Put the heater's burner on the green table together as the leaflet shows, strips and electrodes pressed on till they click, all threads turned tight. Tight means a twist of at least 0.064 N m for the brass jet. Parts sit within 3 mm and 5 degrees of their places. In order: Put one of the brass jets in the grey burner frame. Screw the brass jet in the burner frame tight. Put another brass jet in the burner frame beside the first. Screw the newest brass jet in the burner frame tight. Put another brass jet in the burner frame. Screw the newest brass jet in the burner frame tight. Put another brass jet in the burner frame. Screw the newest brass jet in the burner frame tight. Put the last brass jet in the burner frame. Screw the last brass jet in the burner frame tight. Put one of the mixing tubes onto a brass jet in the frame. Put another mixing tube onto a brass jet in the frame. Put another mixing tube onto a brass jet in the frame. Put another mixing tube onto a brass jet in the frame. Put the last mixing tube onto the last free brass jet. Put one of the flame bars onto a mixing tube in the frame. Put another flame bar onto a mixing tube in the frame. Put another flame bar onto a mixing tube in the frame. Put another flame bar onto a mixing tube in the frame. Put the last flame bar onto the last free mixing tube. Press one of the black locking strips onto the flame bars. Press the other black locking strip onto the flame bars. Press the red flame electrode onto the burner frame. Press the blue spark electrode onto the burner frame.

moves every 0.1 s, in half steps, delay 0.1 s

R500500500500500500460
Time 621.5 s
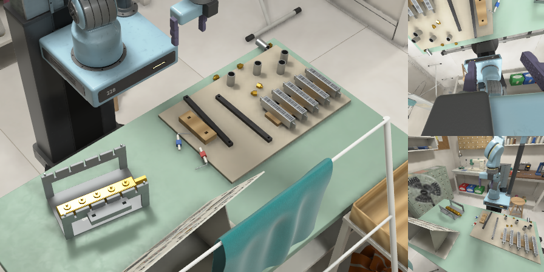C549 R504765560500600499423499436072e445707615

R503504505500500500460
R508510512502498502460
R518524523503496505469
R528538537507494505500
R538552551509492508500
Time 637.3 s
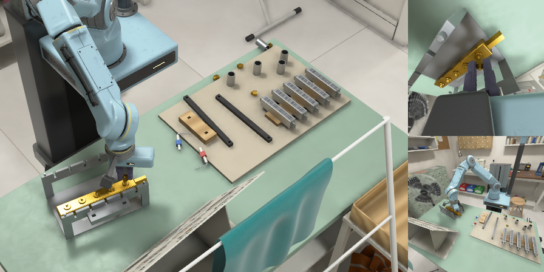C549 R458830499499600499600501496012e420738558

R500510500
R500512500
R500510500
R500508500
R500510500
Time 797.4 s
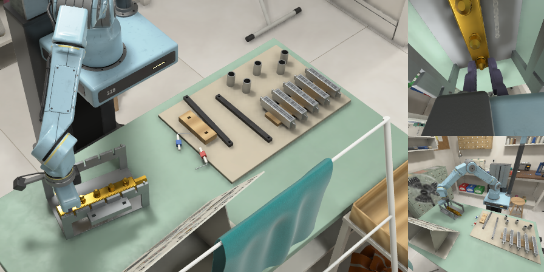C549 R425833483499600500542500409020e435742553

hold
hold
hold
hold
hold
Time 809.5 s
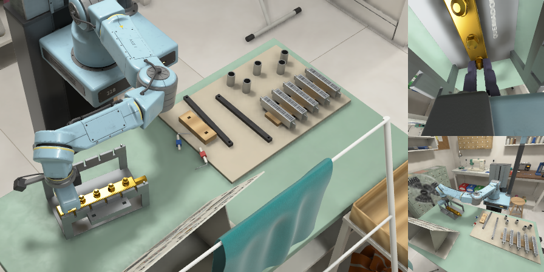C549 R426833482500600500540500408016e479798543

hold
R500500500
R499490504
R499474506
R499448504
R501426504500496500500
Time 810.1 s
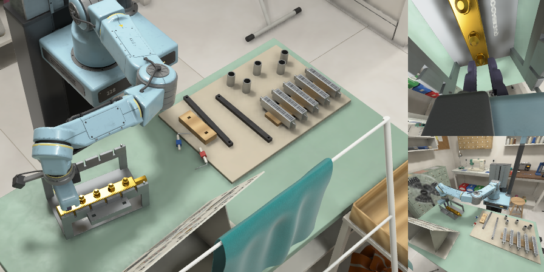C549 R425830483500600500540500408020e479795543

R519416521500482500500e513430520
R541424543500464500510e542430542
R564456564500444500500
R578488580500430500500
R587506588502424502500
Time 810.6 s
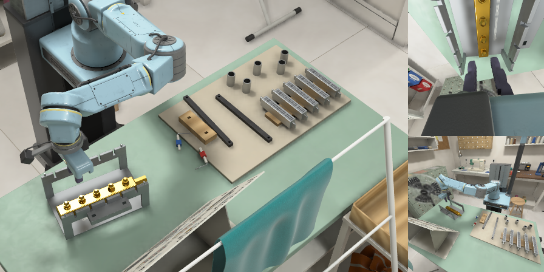C549 R433812492501600499562499421030e487778552

R587508588502424502500
R585506587502424500500
R585506587502426500500
R585506587500426500500
R585506585500424500500
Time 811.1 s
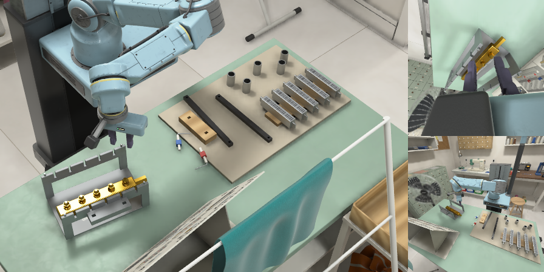C549 R457814515500600500598500481030e508766579

R587506588502422500500
R585506585502426500500e527468614
R585506587502424500500
R585506587500424500500
R583506585500426500500
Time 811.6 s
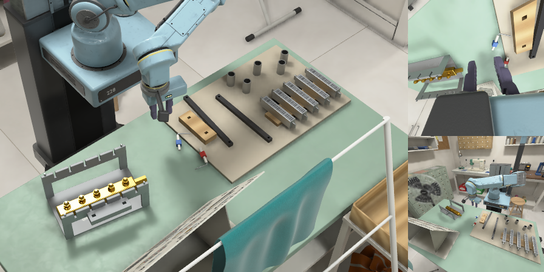C549 R480815539500600500586500551030e517756611

R583506585502428500500
R585506585502426500500
R583504585500426500500
R583506585500426500500
R585506587500424500500e472482582
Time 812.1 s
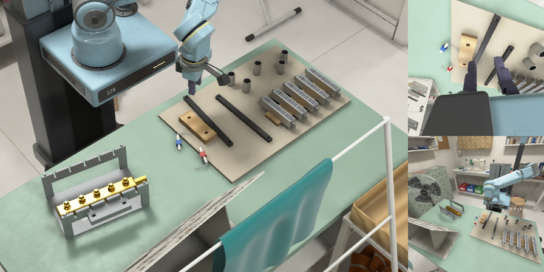C549 R503817562500600500532500595030e515747641

R585504585502426500500e472486572
R582506581502430500500
R571516573500436498500
R555526558500450498500
R533530532500472500500
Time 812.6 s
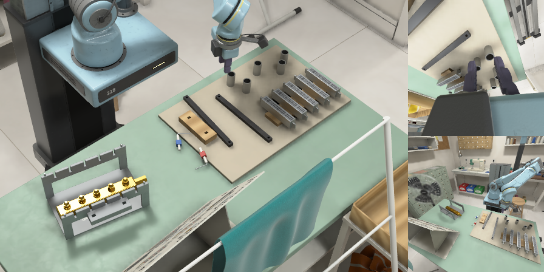C549 R525819584500600500465500594030e507743659

R512528510500490500500
R502518502
hold
hold
hold
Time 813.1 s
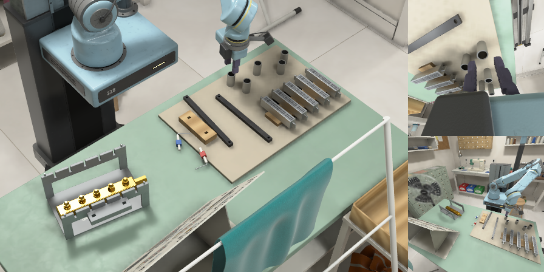C549 R530825588500600500453500588030e508746662

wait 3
R500508500
R500518500
R500532500
R500540500
R500534498
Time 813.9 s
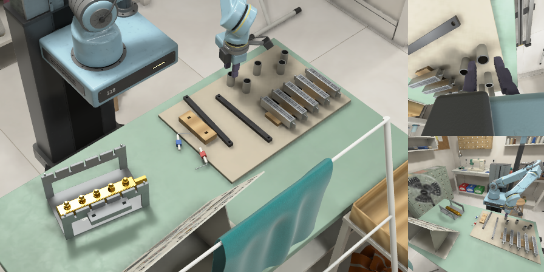C549 R530830588500600500453500588030e510748661

R500522500
R500512502
R500504502
R500500502
R500500502500500500470
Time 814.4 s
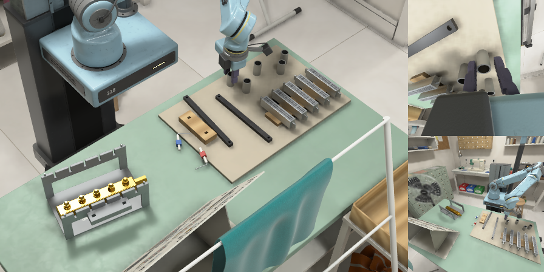C549 R530834588500600500453500588030e512751661

hold
hold
hold
hold
hold
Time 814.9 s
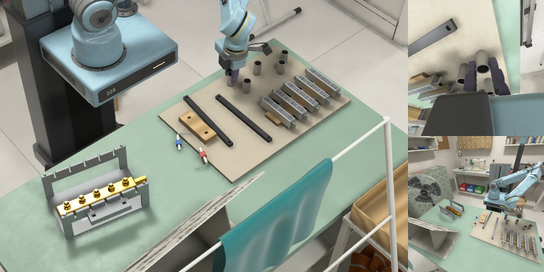C549 R530834588500600500453500588022e512751661

hold
hold
R500486500
R498470498e490486500
R489446490e480470497
R481430479e472456485
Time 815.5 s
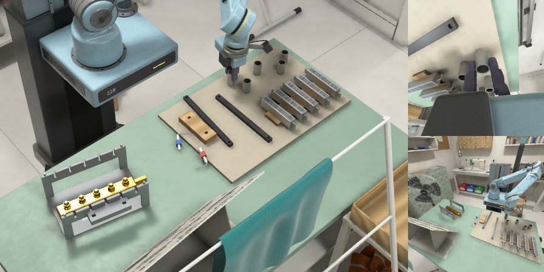C549 R530831588500600500453500588021e511749661

R459428455e469448464
R438444433e477452443
R425464416e484460428
R420480411e491470419
R418490411e492478415
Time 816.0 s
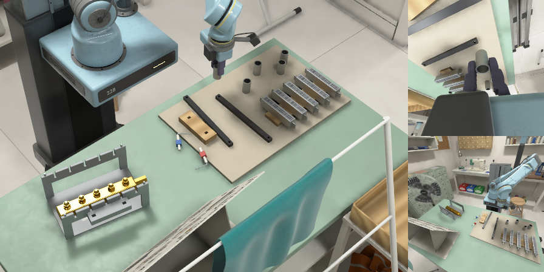C549 R517815574500600500453500588021e504737650

R418492411e489480411
R420490411e487484411
R420490411e485488408
R418490411e481492406
R420490411e477496407
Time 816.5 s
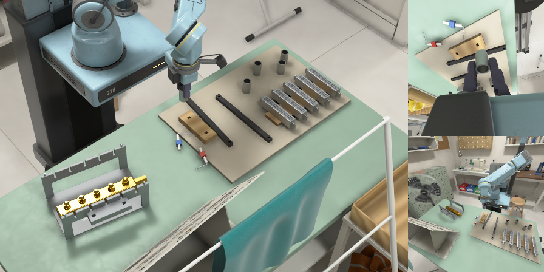C549 R494813550500600501453500588021e501731626

R420490411e475500407
R420490411e473504408
R420490411e469508408
R420490411e463514407
R420490411e460516410
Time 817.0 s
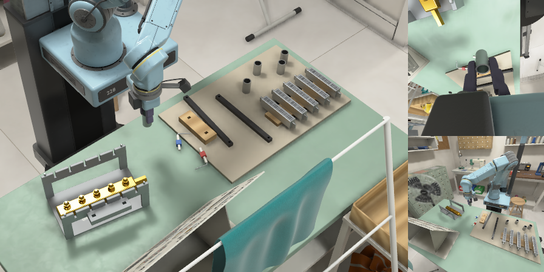C549 R471810526500600500453500588021e493732600

R418490411e455520407
R420492411e452524411
R420492411e448528412
R420490411e442532413
R420494411e435538416
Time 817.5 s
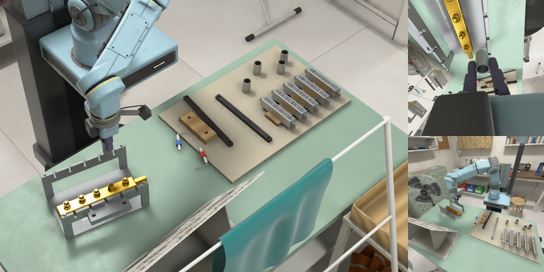C549 R449807502500600500453500588021e480738575

R422510412e433548416
R427530419e438556421
R449554443
R471572469
R490562486
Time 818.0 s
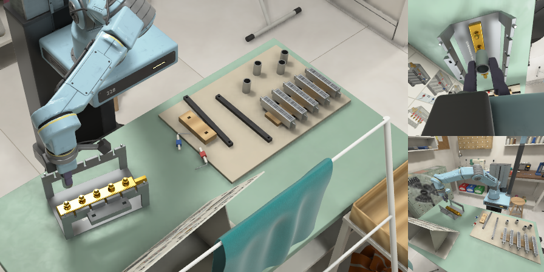C549 R429813481500600500453500588021e464751553

R501538496
R502518500
hold
hold
hold
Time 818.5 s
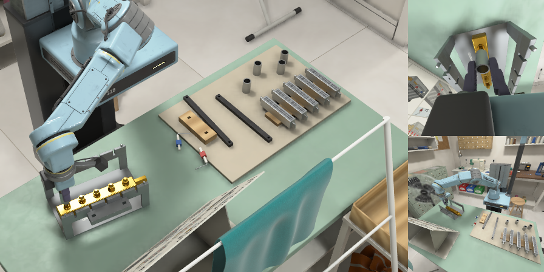C549 R427822479500600500453500588021e464756550

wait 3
R500508500
R500518500
R500526500
R500528502
R500524502
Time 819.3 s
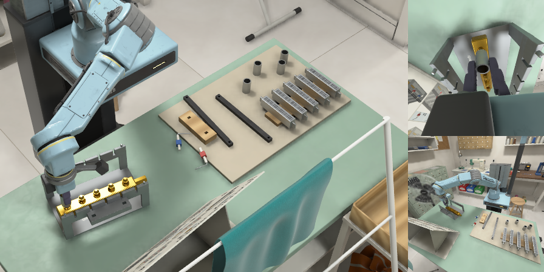C549 R427826479500600500453500588021e464757550

R502516500
hold
hold
R500500500
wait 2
R500500500500500500510
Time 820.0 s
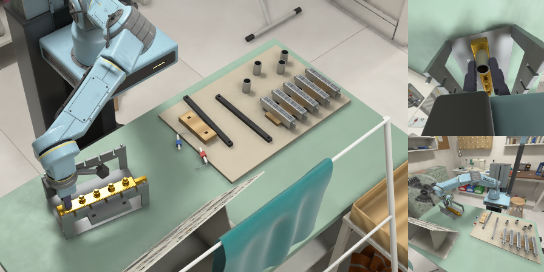C549 R427829479500600500453500588021e464758549

R500500500500500500508
hold
hold
R500494500
R500482498
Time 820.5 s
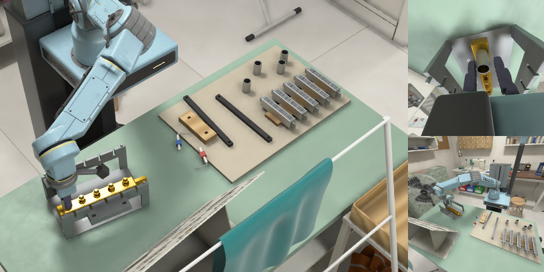C549 R427829479500600500453500588030e465758549

R502460498
R506436503
R523434520e515464529
R551452547e545458548
R577474570e566454568
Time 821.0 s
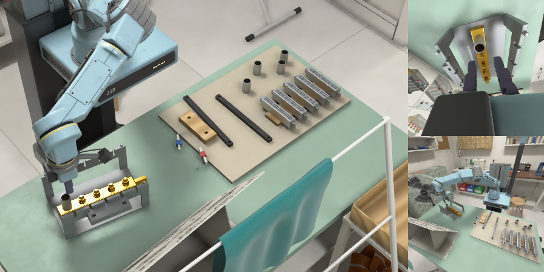C549 R431816482500600500453500588030e465752553

R586490579e570456577
R588498582e568462580
R589500584e565466584
R591500586e560470587
R591500584e554474588
